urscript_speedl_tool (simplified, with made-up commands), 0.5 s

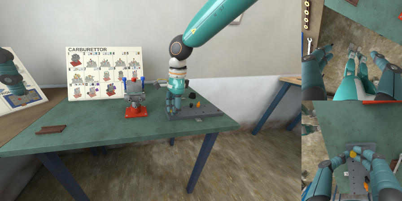R 92 241 352, 0 100 1, -14 -1 99, 5, tips 0 -11 145, 12 11 146, -12 11 146. L -275 62 132, 1 100 1, 87 -1 49, 95, tips 0 56 146, 12 -55 147, -12 -56 147. Base. Head -9 29. Camera 283, 0 48 88, 100 0 0

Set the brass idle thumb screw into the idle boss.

right: speedl(in_tool([0.006, -0.003, -0.067, -0.08, 0.14, 0.17]), a=5)
right: rq_move(255)
right: set_thumb([0.000, 0.000, 0.000])
right: set_index([0.000, 0.000, 0.000])
right: set_middle([0.000, 0.000, 0.000])
left: speedl(in_tool([0.000, 0.000, 0.000, 0.00, 0.00, 0.00]), a=5)
left: rq_move(64)
left: set_thumb([0.000, 0.000, 0.000])
left: set_index([0.000, 0.000, 0.000])
left: set_middle([0.000, 0.000, 0.000])
set_base([0.000, 0.000, 0.000])
set_head([0.00, 0.00])
